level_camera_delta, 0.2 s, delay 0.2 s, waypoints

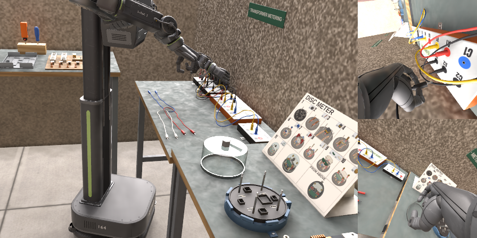R 64 379 1296, 0 100 0, 100 0 1, 12, tips 14 22 91, 14 57 92, 5 37 62, -8 34 55, -18 33 50. L 351 601 1959, 84 52 18, -26 8 96, 1, tips 15 -29 90, 17 -48 92, 5 -38 53, -8 -36 47, -18 -35 43. Base. Camera 731, 3 40 91, 100 -8 0

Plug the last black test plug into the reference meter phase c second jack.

R500500500500500500501t500499500i501500500m500500500r500500500l500500500 L516543511503509487499t501491497i500509495m500500501r500501500l500500500 B500500500
